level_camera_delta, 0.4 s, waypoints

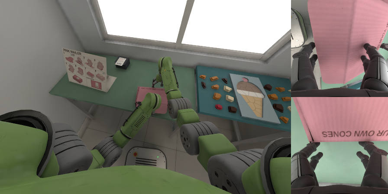R 128 685 539, 1 100 7, -100 0 10, 100, tips 19 -58 147, 18 58 147, -18 57 147, -18 -57 147. L 43 679 346, 3 93 37, 9 -37 93, 125, tips 19 70 147, 18 -70 147, -18 -70 147, -18 71 147. Base. Head 6 58. Camera 1561, 0 85 53, 100 0 0

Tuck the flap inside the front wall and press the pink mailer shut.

R500500498500501500501t500500500i500499500m500500500r500500500 L500500510496500500501t500500500i500500500m500500500r500500500 B500500500
